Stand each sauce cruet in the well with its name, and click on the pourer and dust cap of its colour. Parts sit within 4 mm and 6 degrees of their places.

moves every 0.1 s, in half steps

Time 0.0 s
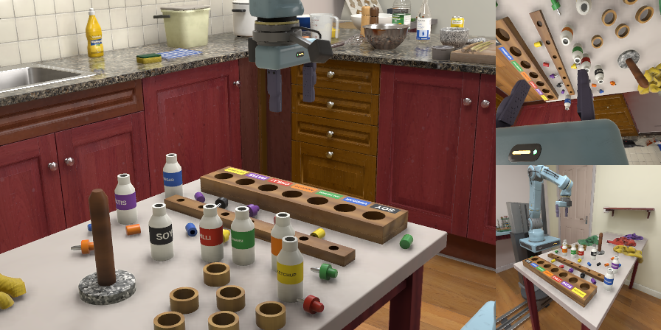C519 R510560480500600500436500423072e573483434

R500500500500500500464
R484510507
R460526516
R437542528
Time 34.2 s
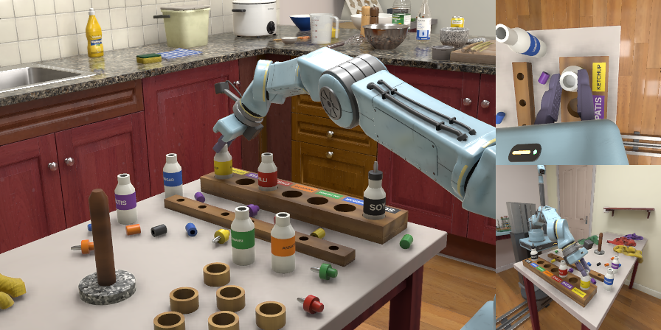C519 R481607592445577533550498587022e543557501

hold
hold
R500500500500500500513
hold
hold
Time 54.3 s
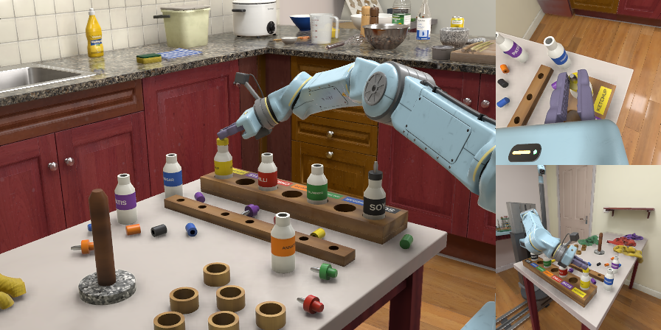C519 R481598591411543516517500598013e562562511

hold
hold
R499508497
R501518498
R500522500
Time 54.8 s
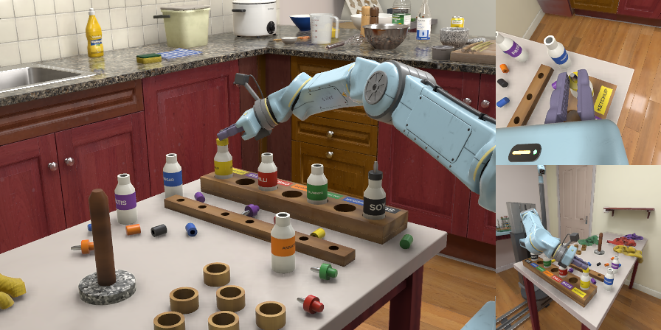C519 R481599591411543516517500598013e562562511

R499528502
R499530502
hold
R500512500
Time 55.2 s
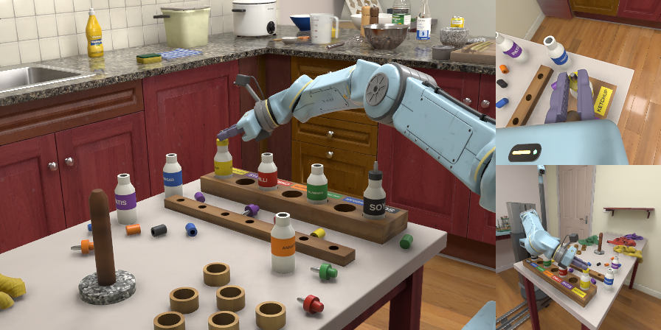C519 R481599591410541516517500598013e562563511

R500496500
R500492500
hold
hold
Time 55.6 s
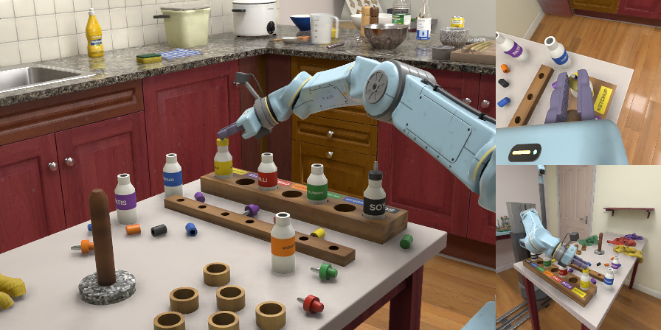C519 R481598591411543516517500598013e562561511

hold
R500500500500500500507
hold
hold
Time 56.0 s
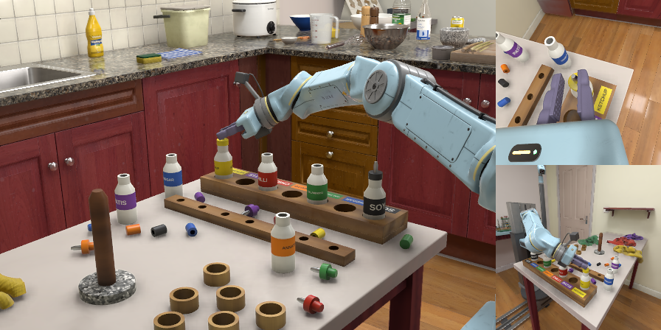C519 R481598591411543515517500598020e562561511

hold
R502496501
R511480504499500495500
R518460501499500490500
R501450475498500487500
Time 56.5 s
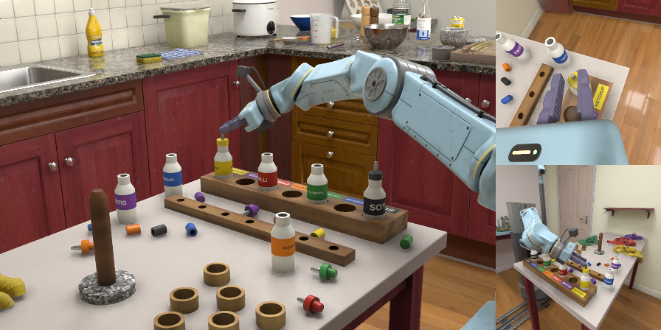C519 R483594591413547515517500598020e562558510

R475458448496500486500
R449482436496500486500
R437508438497500485516
R430522438497500485500
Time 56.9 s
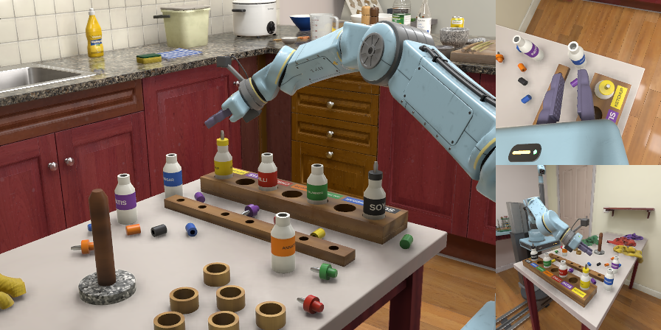C519 R474589579418556514517500599022e557544503

R431524439497500485500
R434524443497500485500
R429524443497500485500
R432522442497500485500
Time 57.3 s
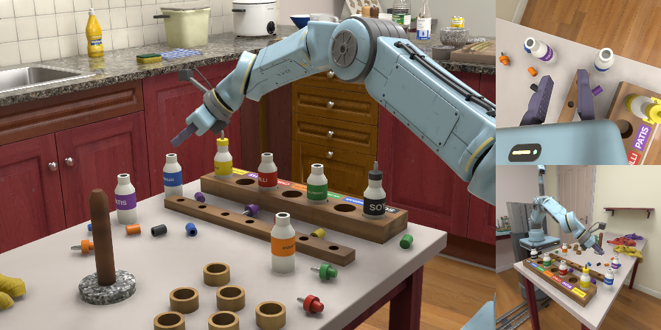C519 R459595566425565513517500599036e545541496

R435522444499500486500
R433524445499500486500
R433526447497500485500
R449524461496502486500
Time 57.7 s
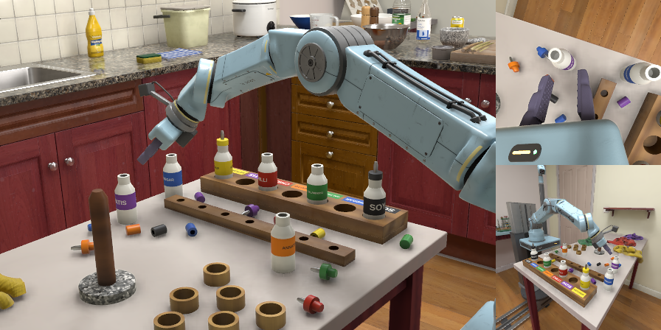C519 R444600554433573512517500599036e531544488

R463522476497502489500
R480512491
R492506498
hold
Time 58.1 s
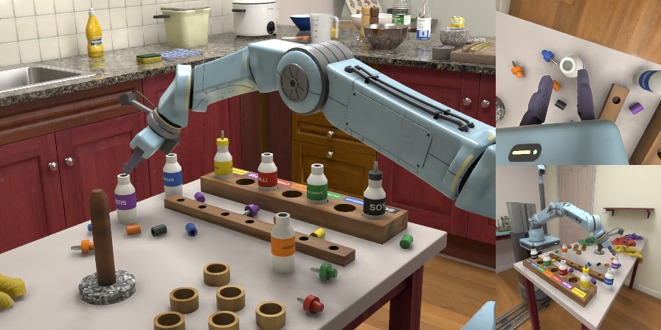C519 R439603551437577511518500598036e526549486

hold
R487520502
R475536504
R471538502
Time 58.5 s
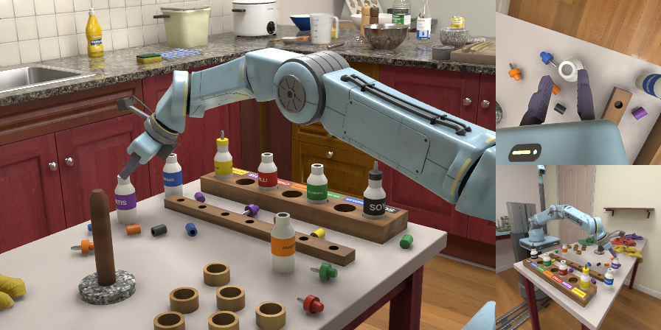C519 R436607551437577511518500598036e524555486

R480520498
R489508496
hold
hold
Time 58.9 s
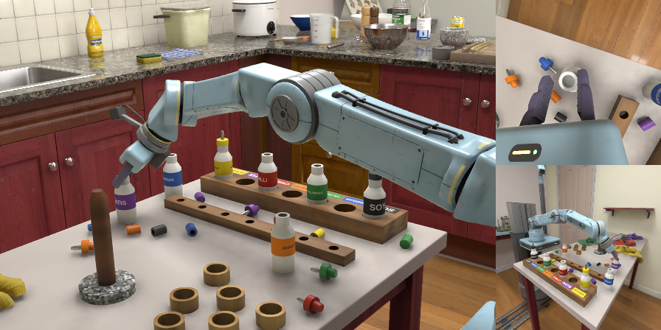C519 R434610551437577511518500598036e522560486

R500500500500498500464
hold
hold
R501500498
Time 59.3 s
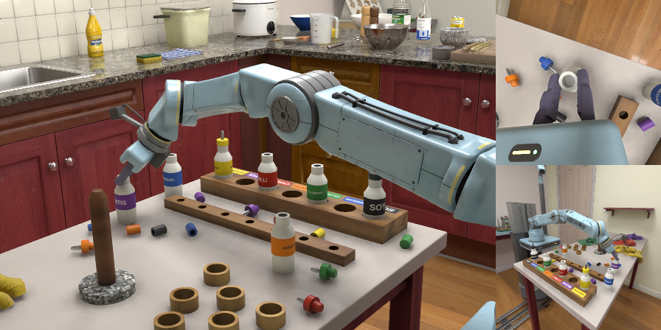C519 R434610551437577511517500599023e522560487

hold
hold
hold
hold
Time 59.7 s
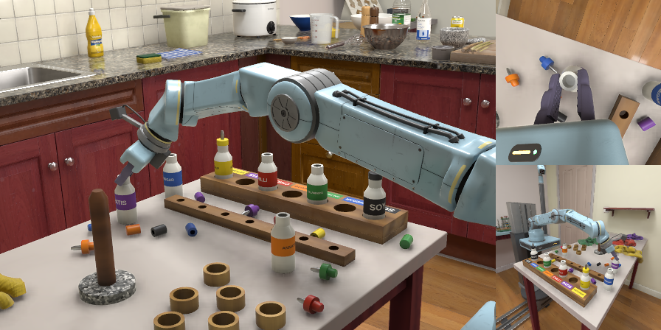C519 R434610550437577511517500599022e522559487

R521482503500504500500
R545464506500506500500
R572452516500506500500
R589460531500506500500
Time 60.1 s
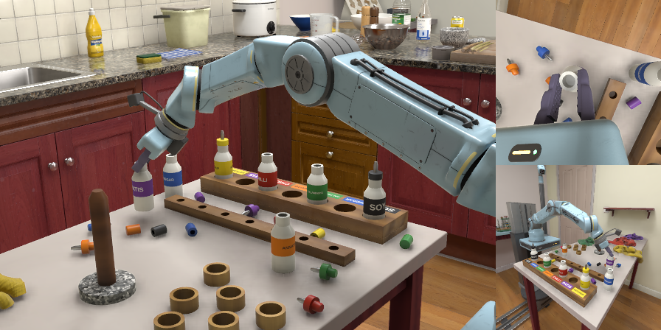C519 R445603553437577514521500598022e528546486

R595468544500506500500
R596476549498506499500
R595486555498508499500
R594488557500508500500e558482527
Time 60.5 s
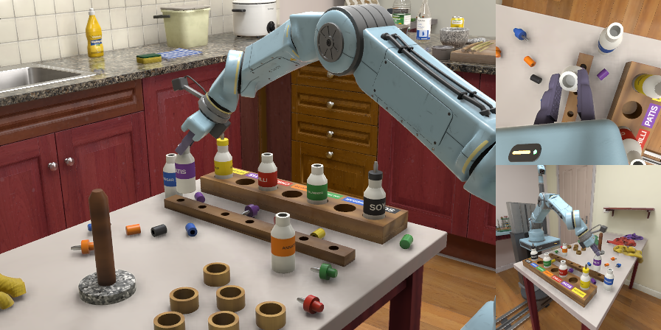C519 R466598564438577516526500597022e540536490

R594492557501508498500e557488529
R591496558500508500500
R586498555500506500500
R583500553500506500500
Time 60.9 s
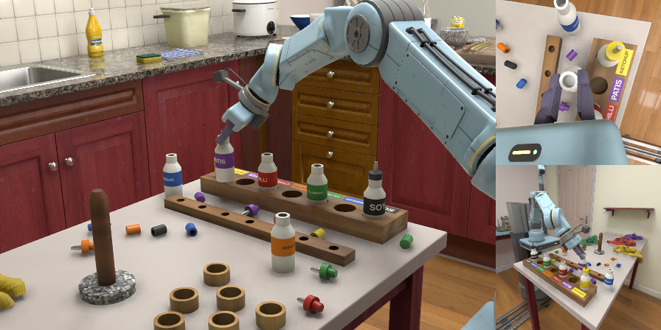C519 R485597576439577520531500595022e552534496

R564504542500506500500
R544508528500506500500
R521504515
R509500505
